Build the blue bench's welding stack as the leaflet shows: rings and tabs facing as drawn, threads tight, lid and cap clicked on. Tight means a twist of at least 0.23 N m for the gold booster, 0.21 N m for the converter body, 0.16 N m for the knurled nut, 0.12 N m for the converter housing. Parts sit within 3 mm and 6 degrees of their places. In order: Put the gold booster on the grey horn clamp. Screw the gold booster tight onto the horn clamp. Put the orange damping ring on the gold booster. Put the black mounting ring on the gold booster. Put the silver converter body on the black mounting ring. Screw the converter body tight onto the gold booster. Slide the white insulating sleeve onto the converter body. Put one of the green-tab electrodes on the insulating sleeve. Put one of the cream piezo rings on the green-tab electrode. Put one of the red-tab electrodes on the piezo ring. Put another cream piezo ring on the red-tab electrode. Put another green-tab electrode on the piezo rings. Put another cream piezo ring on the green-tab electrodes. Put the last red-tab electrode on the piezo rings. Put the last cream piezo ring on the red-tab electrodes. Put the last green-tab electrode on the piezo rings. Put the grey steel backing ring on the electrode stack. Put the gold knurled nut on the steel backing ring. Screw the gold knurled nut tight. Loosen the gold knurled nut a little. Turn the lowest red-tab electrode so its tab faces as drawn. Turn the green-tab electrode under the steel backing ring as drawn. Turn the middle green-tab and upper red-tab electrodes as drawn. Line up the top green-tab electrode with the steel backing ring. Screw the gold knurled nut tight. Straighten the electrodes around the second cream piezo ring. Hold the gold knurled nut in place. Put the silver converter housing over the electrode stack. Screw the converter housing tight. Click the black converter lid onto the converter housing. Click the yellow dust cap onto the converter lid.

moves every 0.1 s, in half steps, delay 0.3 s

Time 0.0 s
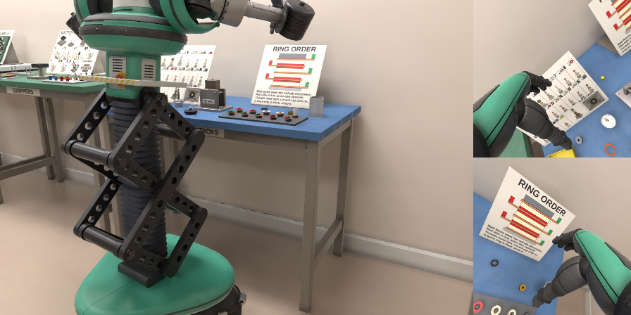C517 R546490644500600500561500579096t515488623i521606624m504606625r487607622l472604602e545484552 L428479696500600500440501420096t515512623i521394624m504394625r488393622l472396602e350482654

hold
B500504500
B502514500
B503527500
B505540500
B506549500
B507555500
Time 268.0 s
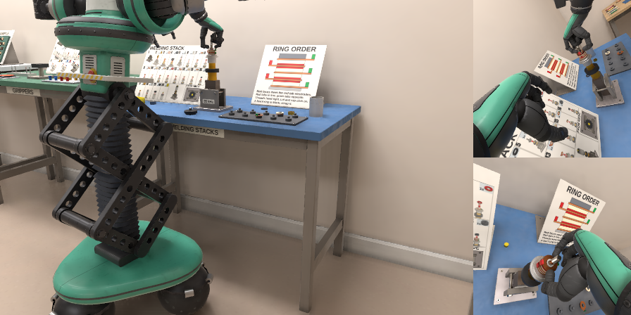C517 R477508667499599511584495553014t517527606i518567609m506545564r490542558l478541552e513455584 L422498706542590495410543512047t515496625i515410625m507457574r490460566l478461560e306465676

hold
Rt500501500i500495498
Ri500498499
Rt500499500i500501500
hold
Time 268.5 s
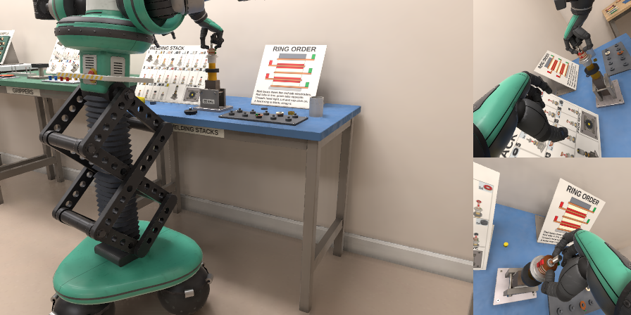C517 R477508667499599511584495553014t517527606i518567609m506545564r490542558l478541552e513455585 L422498706542590495410543512047t515496625i515410625m507457574r490460566l478461560e306465676

Rt500498500i500503500
Rt500496500i500505500m500500502r500500501l500500501
Rm500499505r500500503
Ri499502499m500500506r500500504l501498505
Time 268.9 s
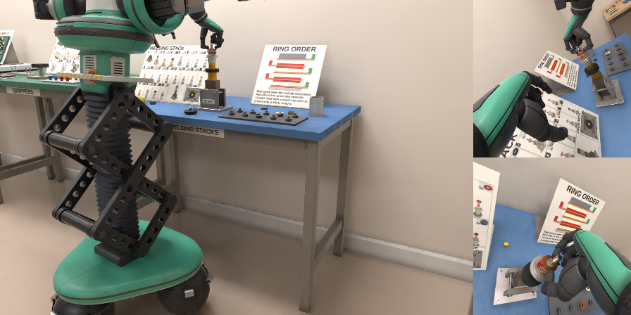C517 R477508667499599511584495553016t517525606i518568609m506545564r490542558l478541552e513455585 L422498706542590495410543512047t515496625i515410625m507457574r490460566l478461560e306465676

Rm500500506r500500504
Rm500500504r500500502l500500503
Rm500499503r500500502l500500502
Rr500500502l500500502
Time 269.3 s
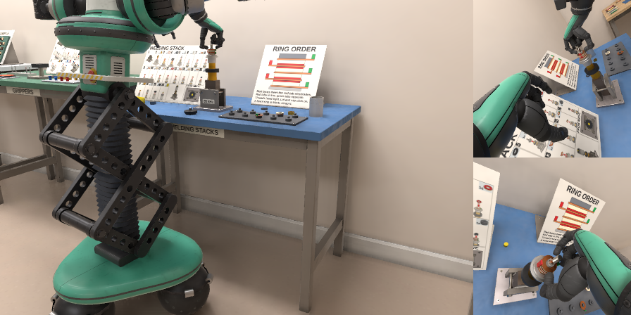C517 R477508667499599511584495553021t517522606i517572608m506544571r490542562l479539556e513455585 L422498706542590495410543512047t515496625i515410625m507457574r490460566l478461560e306465676

hold
R500496500r500499501l501500501
R500482500r500499501
R502468499
R513470490r500499501
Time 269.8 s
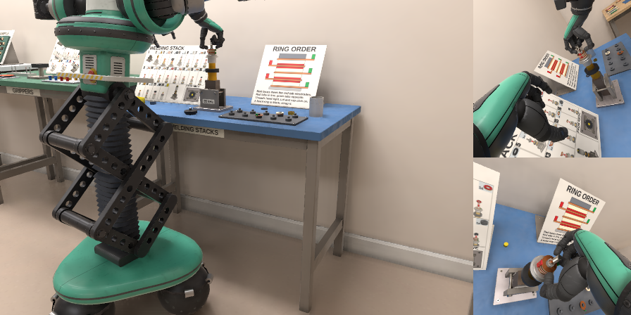C517 R477508667499599511584495553021t517522606i517572608m506543574r490542565l478539559e513455584 L422498706542590495410543512047t515496625i515410625m507457574r490460566l478461560e306465676

R526484478500498500500t500497500i500503500
R554512457500492500500
R576536440501484502500e530528388
R591556429499476503500e527536355
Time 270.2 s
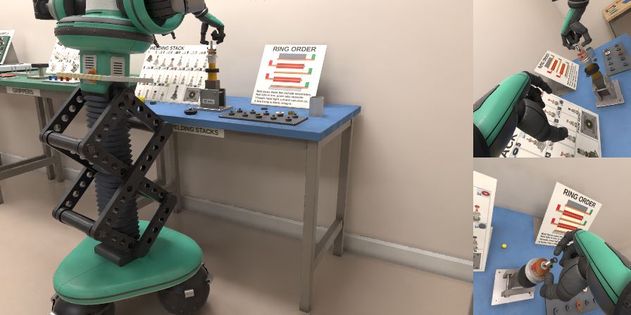C517 R480503665499599511584495554022t517521606i517573608m506543574r490540566l479539559e514454581 L422498706542590495410543512047t515496625i515410625m507457574r490460566l478461560e306465676

R594560427500470504500
R594564427500464504500
R593570425499460503500
R593570428501458502500
